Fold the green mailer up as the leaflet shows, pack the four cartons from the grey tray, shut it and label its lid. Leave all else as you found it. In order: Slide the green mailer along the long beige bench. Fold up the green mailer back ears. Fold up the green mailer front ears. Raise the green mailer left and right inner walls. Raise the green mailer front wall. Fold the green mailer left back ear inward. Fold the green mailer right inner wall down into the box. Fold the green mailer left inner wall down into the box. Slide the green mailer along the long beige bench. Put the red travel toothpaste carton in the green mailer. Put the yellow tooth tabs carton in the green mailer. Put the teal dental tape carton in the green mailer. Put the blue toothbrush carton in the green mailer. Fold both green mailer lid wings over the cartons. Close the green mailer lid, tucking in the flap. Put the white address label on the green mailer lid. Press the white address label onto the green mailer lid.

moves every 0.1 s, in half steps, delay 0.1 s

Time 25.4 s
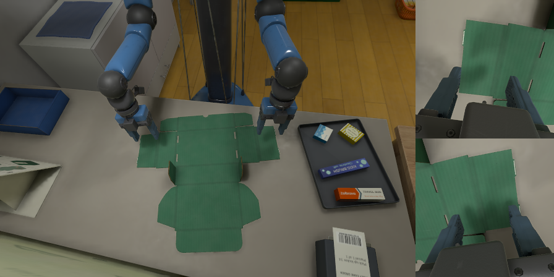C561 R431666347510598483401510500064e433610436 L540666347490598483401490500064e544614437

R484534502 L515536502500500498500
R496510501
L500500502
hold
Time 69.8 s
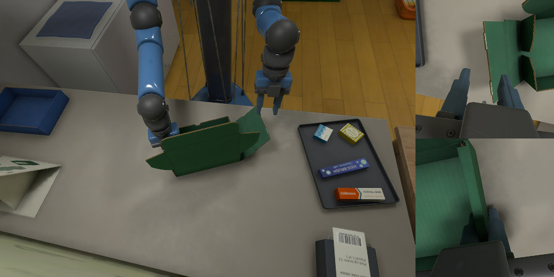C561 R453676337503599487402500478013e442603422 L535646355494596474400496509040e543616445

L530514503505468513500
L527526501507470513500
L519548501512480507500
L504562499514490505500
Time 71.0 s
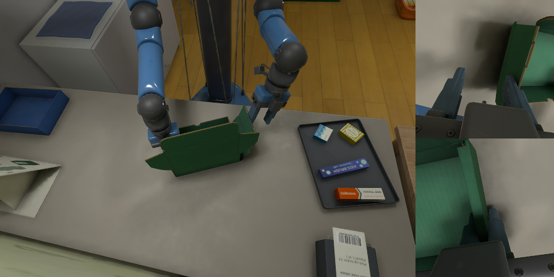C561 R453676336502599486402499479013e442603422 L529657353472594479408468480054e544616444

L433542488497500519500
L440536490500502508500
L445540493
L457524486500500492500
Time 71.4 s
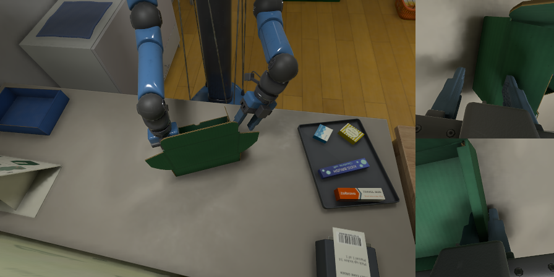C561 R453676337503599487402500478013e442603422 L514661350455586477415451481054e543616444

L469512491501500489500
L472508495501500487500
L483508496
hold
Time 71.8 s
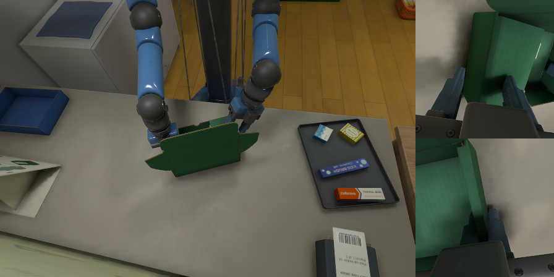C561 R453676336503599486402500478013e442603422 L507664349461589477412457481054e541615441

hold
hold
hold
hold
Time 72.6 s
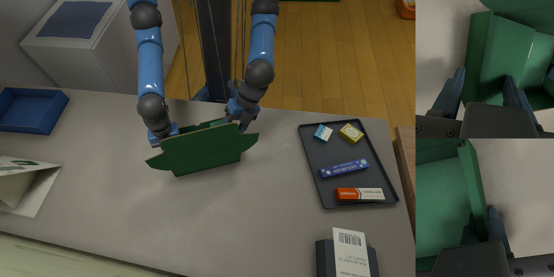C561 R453676336502599486402499478013e442603422 L505665347468591473410462481054e540615441

L495526481480490468496
L502528483479494466500
L504524484480494468486
L506520484480494470500
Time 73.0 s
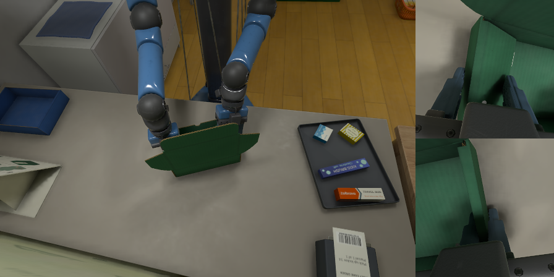C561 R453676336503599486402500479013e442603422 L504670343492590457404482480054e538615443

L509518485478496470484
L509516485475500475500
L509516485477500483490
L510512491487500491490
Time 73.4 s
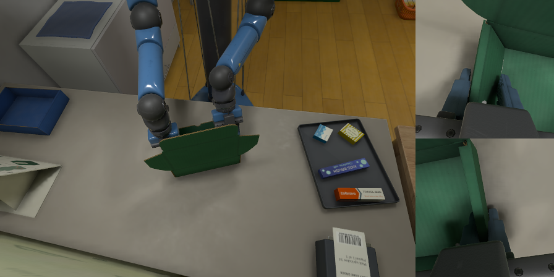C561 R453676336502599486402499480014e442603422 L506673341511581443402499479033e537615444

L507508496495500497490
L512508499500498500490
R502508501 L512508499501498498490
R499508502 L515508500501498496490
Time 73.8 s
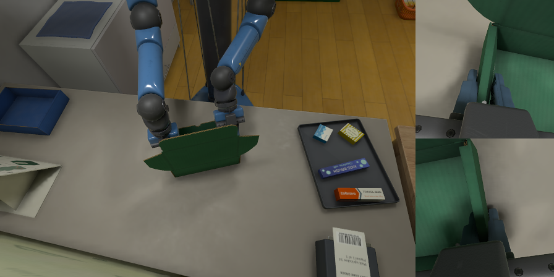C561 R453676336502599486402500480013e442603422 L508673340511578439402499480018e538616446

R499508502 L515506500501498498492
R496508501 L515506500
L512506499501496498497
R496508501 L510508500
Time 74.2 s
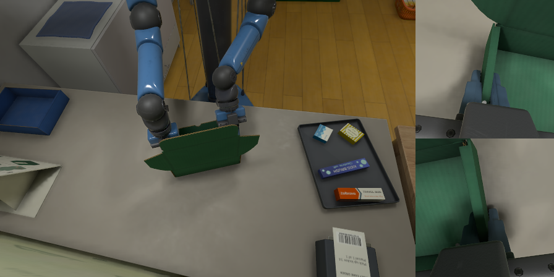C561 R453676336503599486402500479013e442603422 L509673341512578439402499480013e538616447

R497508503 L508512498500498498500
R499508502 L508518498498498499500
R500508502 L508524498496498499500
R502508501 L508528500493496498500
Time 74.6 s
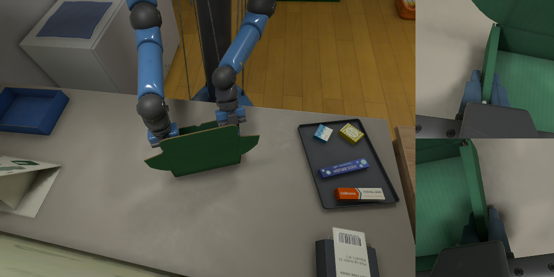C561 R453676336503599486402500479013e442603422 L509674341512577438402499480014e538616447

R502508501500498500500 L508532500493496498500
L509536502
L509538504500496498500
L509538504
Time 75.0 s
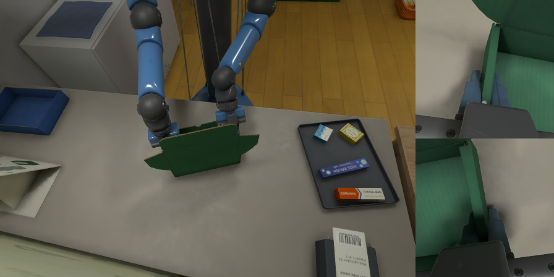C561 R453676336502599486402500480013e442603422 L509674340513574434402500480014e539616448

L509538504
hold
hold
L509532502500496498510
L509528502502496500507
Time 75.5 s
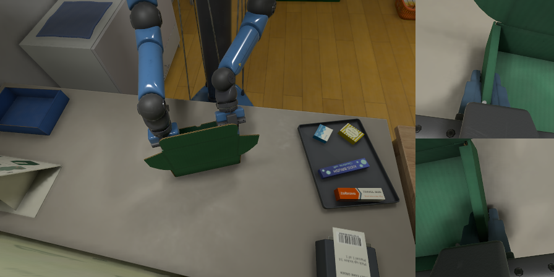C561 R453676337502599486402499480013e442603422 L509675340513574434402500480014e538616447

L505516503506496500500
L502504501513496501500
L499498504519498503500
L498498509528498505500
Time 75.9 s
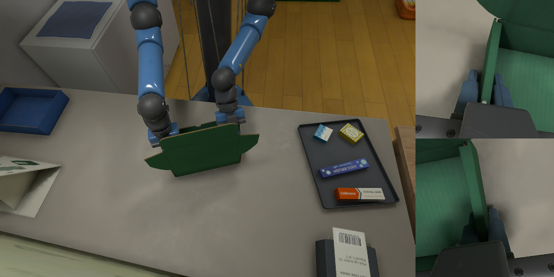C561 R453676336503599486402500479013e442604423 L509675341513580441402500479021e538616447

L498502515533498508500
L494502516533500508500
L496502517535500508500
L496500517535500508500
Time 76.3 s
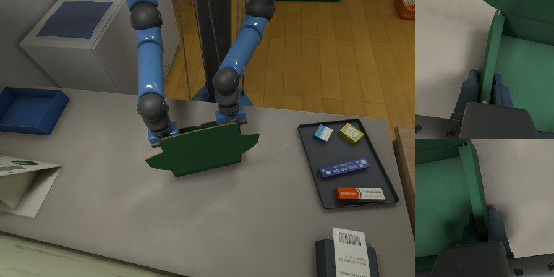C561 R453676336503599486402500479013e442604423 L508676345508592462402500479021e536615441

L496500517533500508500
L494502516531500507490
L496502509519500503500
hold
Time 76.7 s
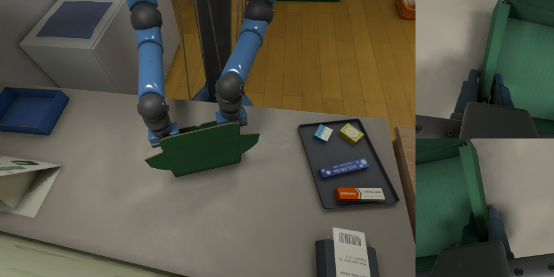C561 R453676336503599486402500479013e442603423 L507676348503599485402500479021e534613432

L500502500502500500500
hold
hold
L500502498
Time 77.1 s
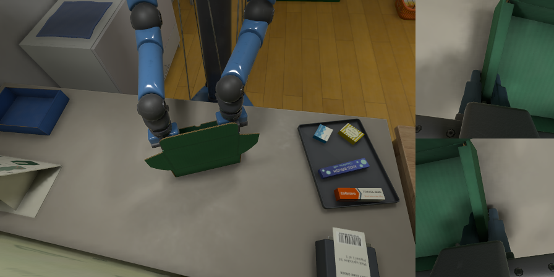C561 R453676336503599486402500479013e442603422 L508676349503599486402500479013e534612431

L500504498500500500496
L500506498
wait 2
R500482502 L500482498
R500460502500500500500 L500460498
R500466500500500500500 L500466498500500500500
L500486502
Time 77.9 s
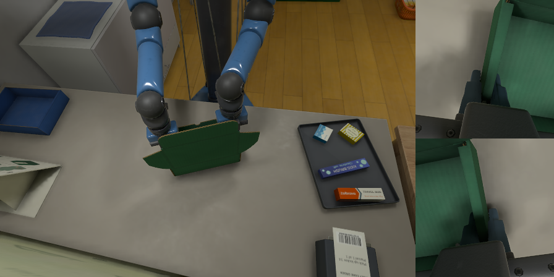C561 R453673336502599486402500479013e442604424 L507673348503599486402500479013e534613431

hold
hold
R500500500
B501506498
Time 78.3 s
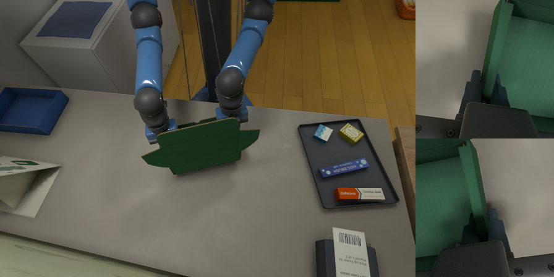C561 R453670337503599487402500480013e442604424 L508670349503599487402500480013e534613431

L500500500 B502517495
B502529491
B503539487
B505547484
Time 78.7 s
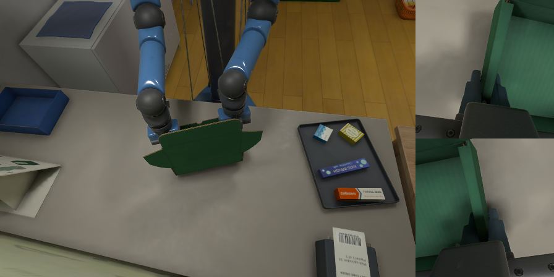C561 R455670336503599486402500481013e447604423 L510670347504599487402501481013e540613429

B506553483
B506557482
B506558481
B506556481
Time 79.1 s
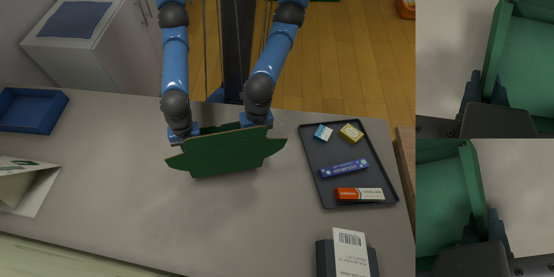C561 R472670333502599486401500486013e467604420 L528670341502599486401500486013e559613422

B505552482
B504547484
B504540487
B503530490
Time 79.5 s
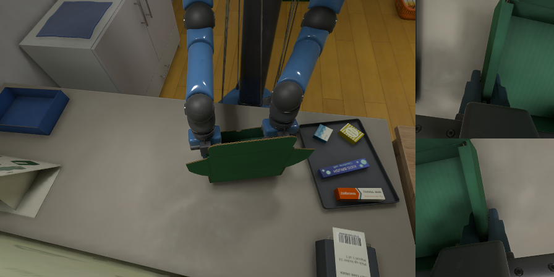C561 R488670328501599486400499492013e487604416 L543670334501599486400500492013e579613413

B502519494
B501508497
hold
hold
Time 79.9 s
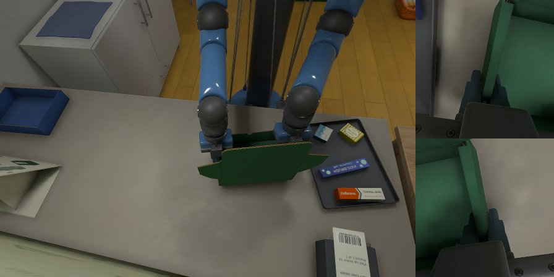C561 R494670326500599486400499494013e495604414 L550670330501599487400500494013e587613409

hold
hold
hold
hold
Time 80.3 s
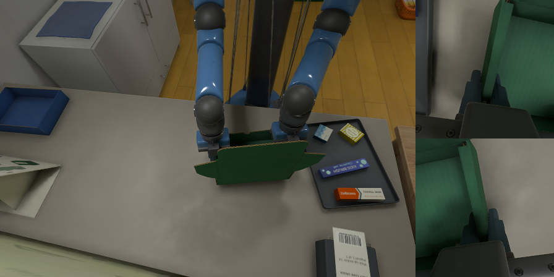C561 R492670327501599486400500494013e494604414 L548670331501599486400500494013e586613409

hold
hold
hold
R502500516500508500500 L502500499500508500500
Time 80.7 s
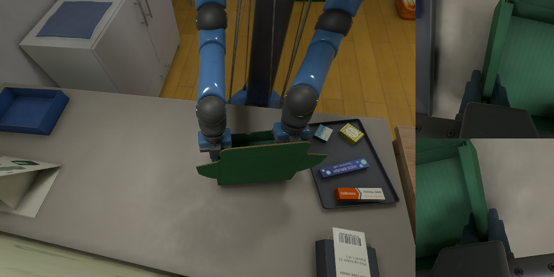C561 R493670326500599486400500494013e495604414 L549670330501599486400500494013e587613409

R505500533500518500500 L505500496500518500500
R508498546500526500500 L507498495498526501500
R512498556500530500500 L506498493498530501500
R514502561500534500500 L501502493500534500500
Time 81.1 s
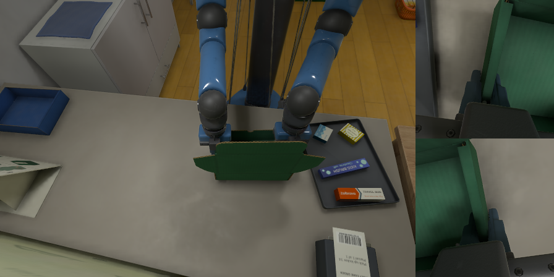C561 R493670331499599486400500504013e495608421 L549670330500599486400500504013e587613409

R513508557500532500500 L500508494500532500500
R510520539499522498500 L498518496500522500500
R507528521500512500500 L499528498500512500500
R504524509 L499524498
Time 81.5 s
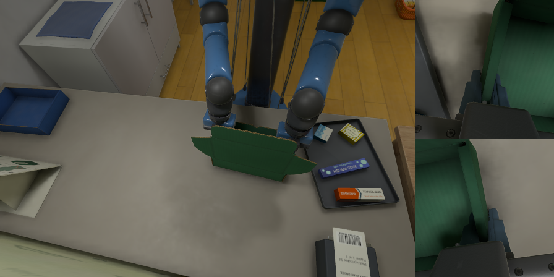C561 R496672344496599487405500530013e496612432 L550672328496599486405500530013e588613408

R501516502 L499516498
L500506500
hold
hold
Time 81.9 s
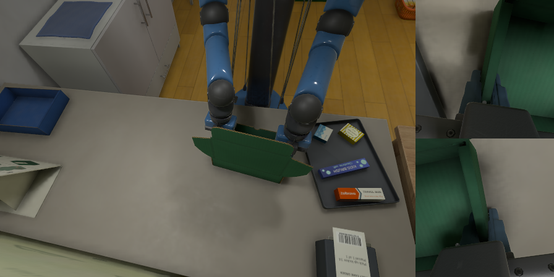C561 R497676345495599487405500532013e497612433 L550676328496599486405500532013e588612408

hold
E509501
E532504
E563509
E588512
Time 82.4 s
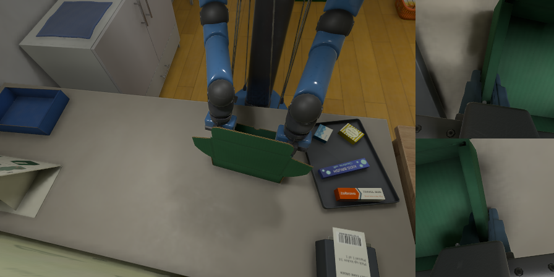C561 R497676345495599487405500532013e497612433 L550676328496599486405500532013e588612408

E595513
E580511
E550507
hold
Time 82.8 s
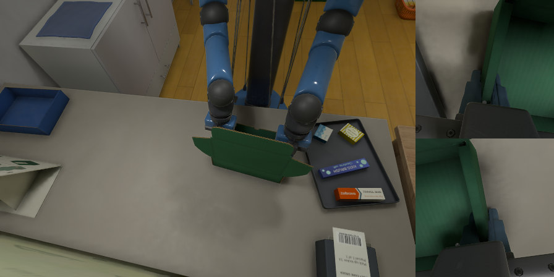C561 R497676345495599487405500532013e497612433 L550676328496599486405500532013e588612408

hold
hold
hold
hold
hold
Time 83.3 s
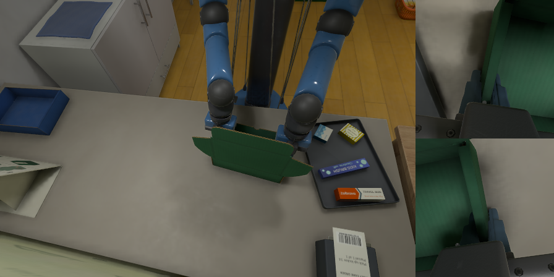C561 R497676345495599487405500532013e497612433 L550676328496599486405500532013e588612408

R500500500500500500500
hold
hold
hold
R500500500500500500511 L500502500500500500511
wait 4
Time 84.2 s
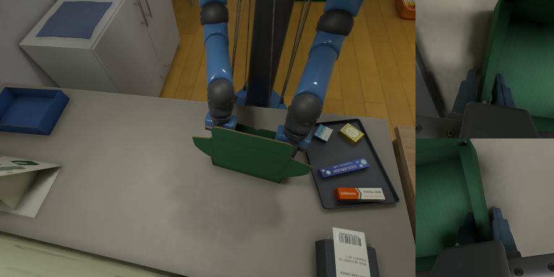C561 R497676346495599487405500532024e497612433 L550676328496599486405500532024e588612408

hold
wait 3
R500498498 L500496500
R500492498 L500490500
R502478500 L500472500
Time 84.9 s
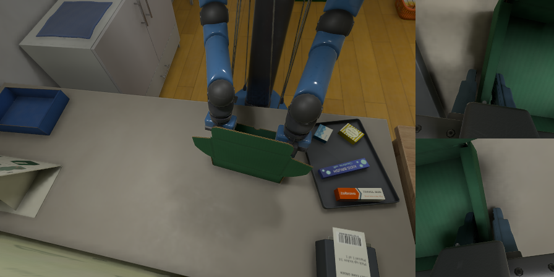C561 R497676345495599487405500532024e497612433 L550676328496599486405500532024e588612408

R502460502500498500500 L502448500500500500524
R500442502 L504426496500502500500
R498430502500498500536 L511416493502506500500
R492434503498492500500 L524440485502518498500
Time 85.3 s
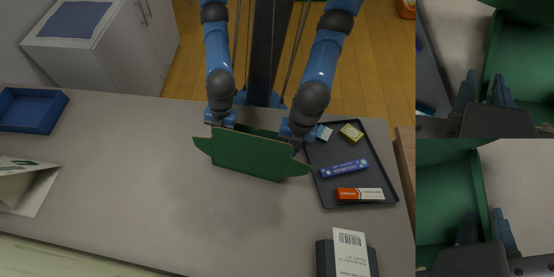C561 R497667345496599487405500531024e497612433 L550665328495599486405500532024e588612408

R485446506496482502500 L537474474502530496500
R481462510494476501500 L544494469502534496500
R479476512494474501500 L544500469502534496500
R478482514494474501500 L544502471502534496500
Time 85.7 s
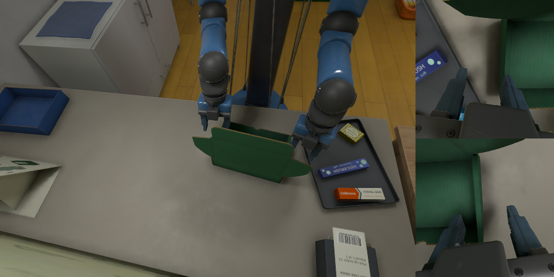C561 R493654347497598482401500517060e496613435 L559657322495599489415501553048e589611403

R479484512494474501500 L546502471502534496500
R478486514494474501500 L546502469502536496500
R481486512494474501500 L544502469502536496500
R479486512494474501500 L544500469500534496500
